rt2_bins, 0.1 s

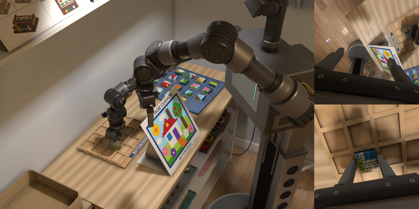R 639 -326 42, 12 -12 -98, -71 -70 0, 53. L 536 -19 435, 0 0 -100, 0 -100 0, 110. Base. Camera 786 1043 1330, -21 -76 -61, -96 29 -3

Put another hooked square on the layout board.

0 127 128 135 128 128 128 133 128 128 128 128 128 128 0 128 128 128
